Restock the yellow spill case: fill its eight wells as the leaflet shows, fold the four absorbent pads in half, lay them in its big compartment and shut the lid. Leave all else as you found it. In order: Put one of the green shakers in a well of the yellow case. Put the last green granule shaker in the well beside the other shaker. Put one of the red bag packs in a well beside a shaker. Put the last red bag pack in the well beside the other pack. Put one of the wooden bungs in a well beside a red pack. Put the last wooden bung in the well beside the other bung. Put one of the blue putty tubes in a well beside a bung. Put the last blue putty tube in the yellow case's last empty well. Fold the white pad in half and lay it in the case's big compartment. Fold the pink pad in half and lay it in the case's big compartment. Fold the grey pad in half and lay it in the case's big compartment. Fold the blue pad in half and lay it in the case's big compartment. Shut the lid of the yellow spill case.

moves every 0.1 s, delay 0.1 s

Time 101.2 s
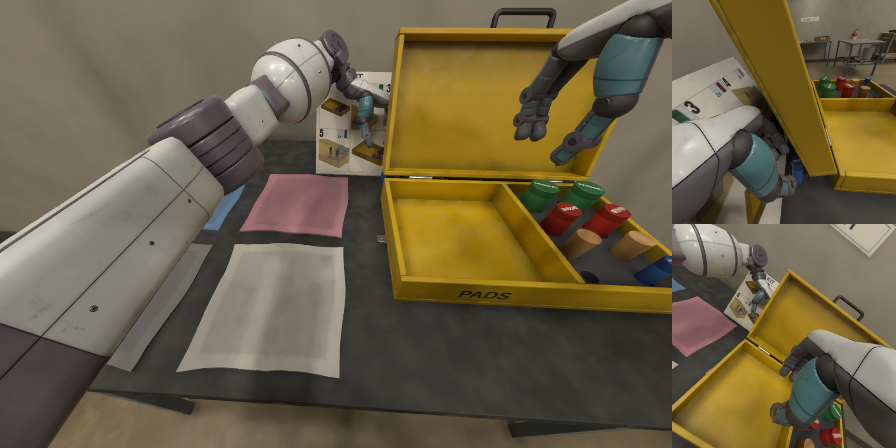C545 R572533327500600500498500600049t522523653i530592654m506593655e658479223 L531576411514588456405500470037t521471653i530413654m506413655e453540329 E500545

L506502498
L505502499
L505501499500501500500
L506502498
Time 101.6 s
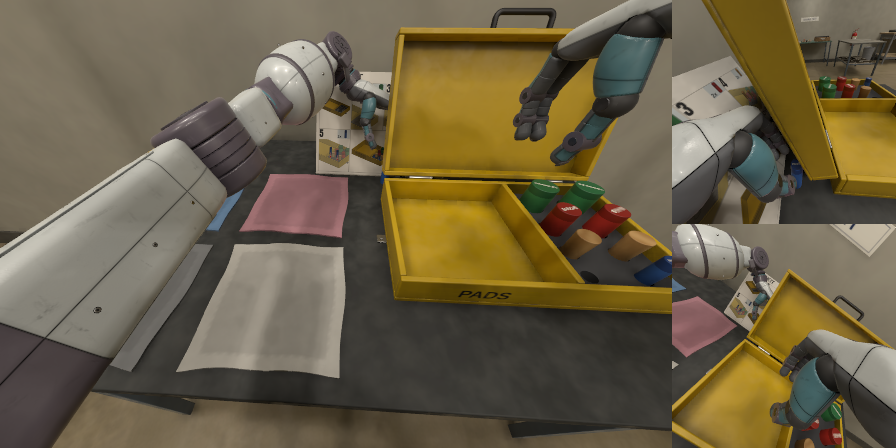C545 R572533327500600500498500600049t522523653i530592654m506593655e658479223 L533576411514588456405500470037t521471653i530413654m506413655e454541329 E500545

L506503498
L504504498
L504503498
L504503498500501500500
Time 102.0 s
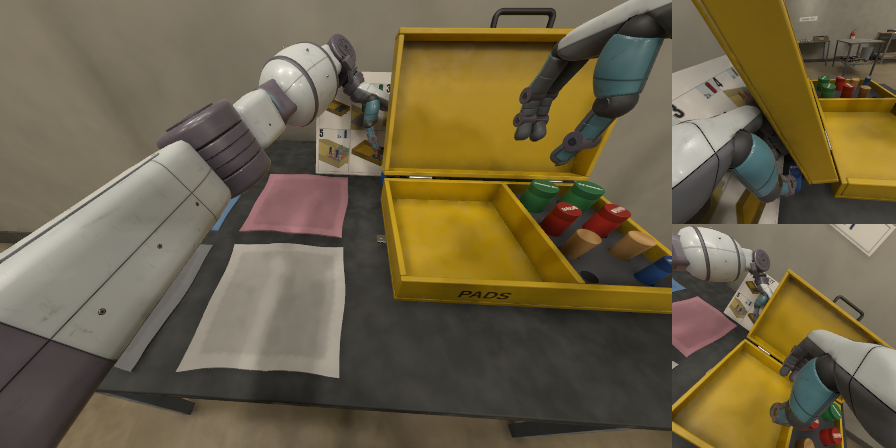C545 R572533327500600500498500600049t522523653i530592654m506593655e658479223 L535578410513589455404500471037t521471653i530413654m506413655e456541329 E500545

L503504498
L501505498499501500500
L500506497499501500500
L500506497500502500500
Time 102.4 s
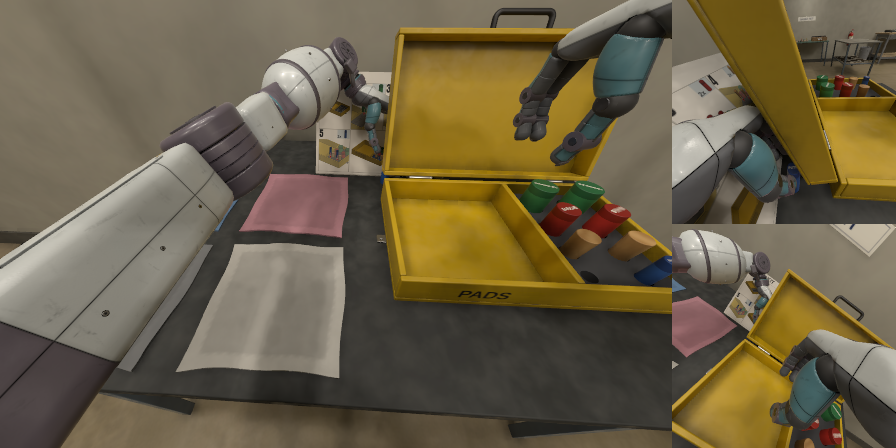C545 R572533327500600500498500600049t522523653i530592654m506593655e658479223 L536579409513588455404500472037t521471653i530413654m506413655e457542329 E500545

L500506497
L501505497500501500500
L500505497499501500500
L500505498
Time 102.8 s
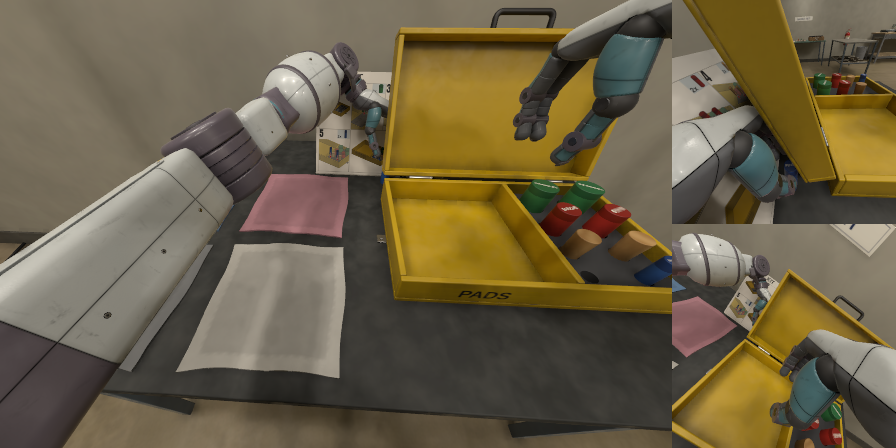C545 R572533327500600500498500600049t522523653i530592654m506593655e658479223 L537582407512588454403500474037t521471653i530413654m506413655e456544329 E500545

L501505498500501500500
L500505497
L500505497500501500500
L500506498
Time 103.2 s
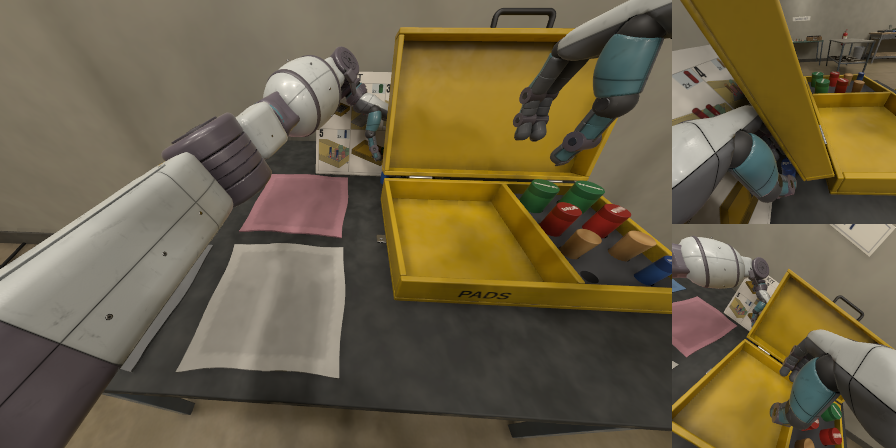C545 R572533327500600500498500600049t522523653i530592654m506593655e658479223 L536584406511588454403500475037t521471653i530413654m506413655e456545329 E500545

L501506498500501500500
L500506498500501500500
L500505498
L500505497
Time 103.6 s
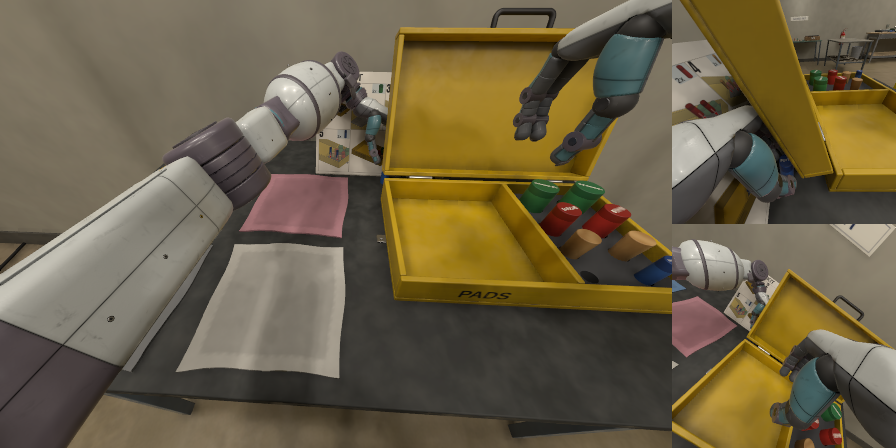C545 R572533327500600500498500600049t522523653i530592654m506593655e658479223 L537586406511588454403500477037t521471653i530413654m506413655e455547329 E500545

L500505497500501500500
L500506498
L500504499
hold
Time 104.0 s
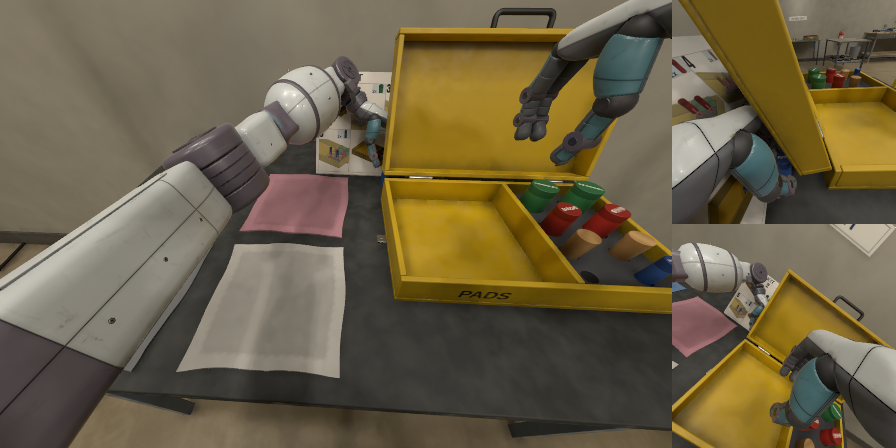C545 R572533327500600500498500600049t522523653i530592654m506593655e658479223 L537588405510588454403500478037t521471653i530413654m506413655e454549329 E500545

hold
Lt500499500i500501500m500502499
Lt500496500i500504500m500506499
L500501500t500495500i500504500m500505500
Li500504500m500504500
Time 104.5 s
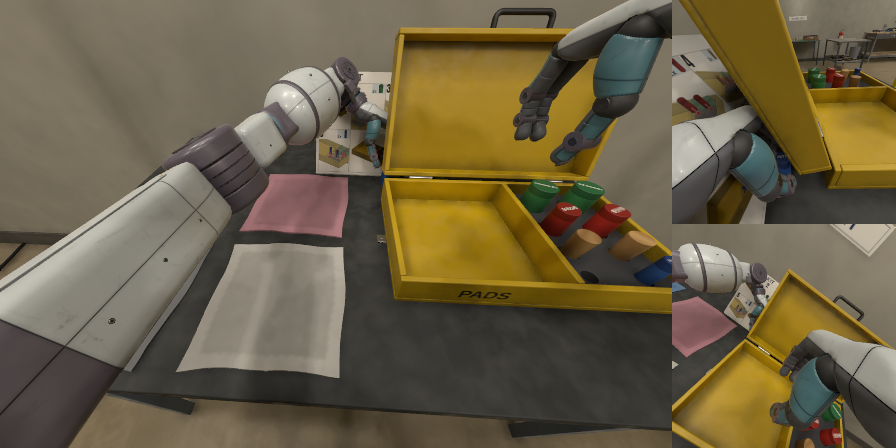C545 R572533327500600500498500600049t522523653i530592654m506593655e658479223 L537588404510588454403500478032t522469653i530415654m506417654e454549328 E500545

Lt500496500i500504500m500504500
Lt500496500i500504500m500505500
Li500505500m500505500
Lt500496500i500505500m500505500
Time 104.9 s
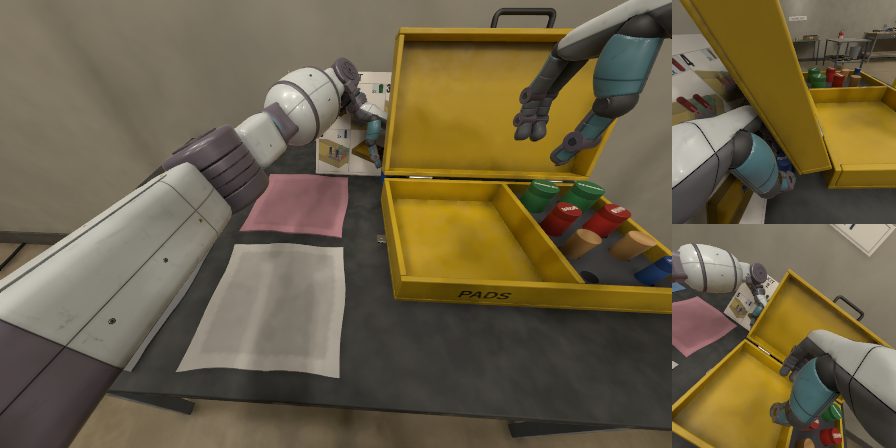C545 R572533327500600500498500600049t522523653i530592654m506593655e658479223 L536589404510588454403500478022t522464653i530420654m506422654e454549328 E500545

Lt500501500i500505500m500501500
Lt500495499i500502499m500501499
L500500500t501488497i500505498m500503499
Lt502481495i500508497m500505498
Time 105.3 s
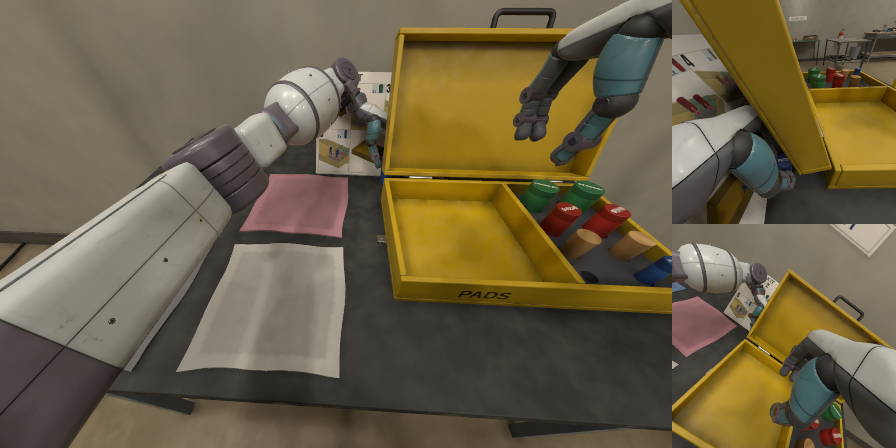C545 R572533327500600500498500600049t522523653i530592654m506593655e658479223 L536589404510588454403500478020t521464653i530423655m506424654e454549328 E500545

Li500510497
Li499512496m501507497
hold
hold
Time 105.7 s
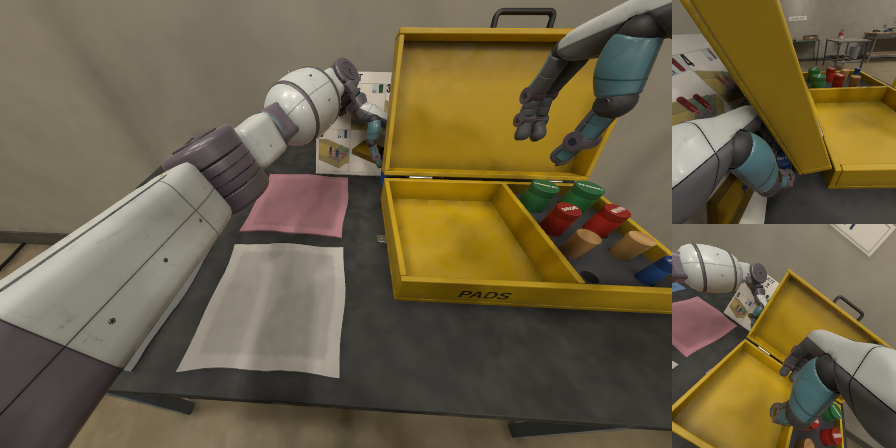C545 R572533327500600500498500600049t522523653i530592654m506593655e658479223 L536589404510588454403500478017t522461653i530423654m506424654e454549328 E500545

R504501498 L500498501i500511497m500506498
R510502494 L500497502
R518504489 L501494503
R525506486 L500492503
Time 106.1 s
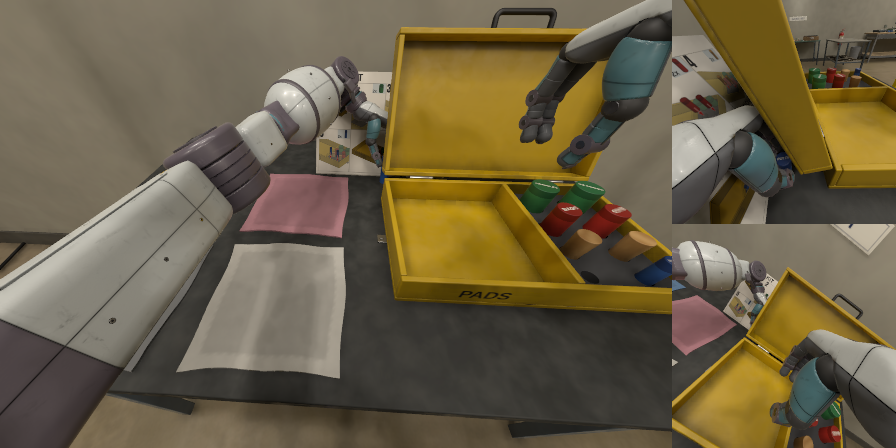C545 R574534325500600500498500600049t522523653i530592654m506593655e660481221 L536588405511588454403500478017t522462653i530423654m505425654e455549328 E500545

R529507485 L495492503
R529507484 L489495503500499500500
R527506484 L483497503e482498500
R525506485499499499500 L481497502500498500500
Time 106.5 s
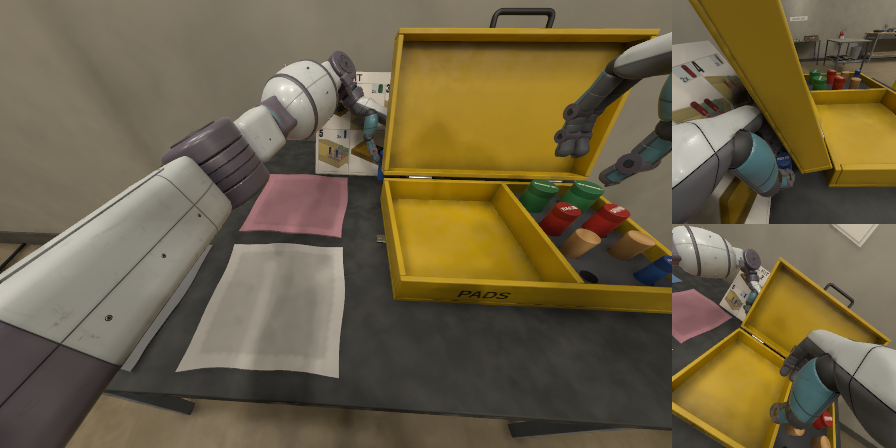C545 R586536319499600501498499600049t522523653i530592654m506593655e669503216 L533585406511588454403500477017t522462653i530423655m505425654e454547329 E500545

R525506486 L480497502
R525507486499499499500 L481499501499498500500
R527507486e497572513 L481498502
R528507485 L480497502500498500500
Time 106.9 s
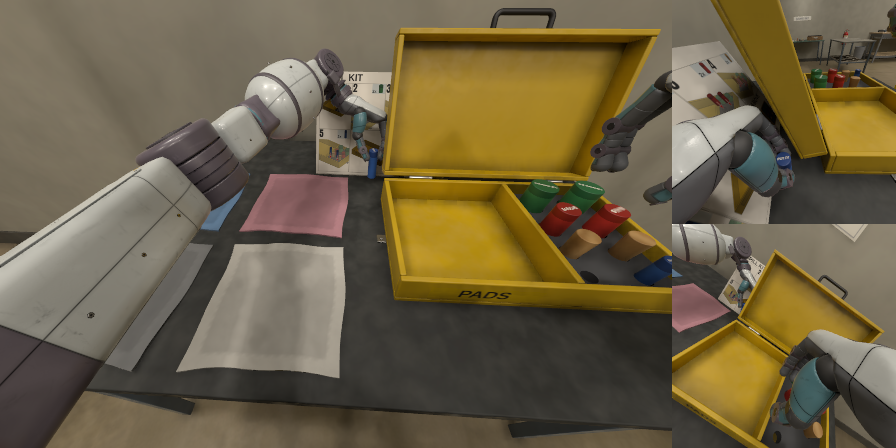C545 R596539313498600501497499600049t522523653i530592654m506593655e673541221 L525584407512588454403500474017t522462653i530423655m505425654e446547329 E500545

R529506483 L478492498
R529506482e491543497 L477486494
R530507483e494529485 L479481492
R530507483e497519476 L479477490
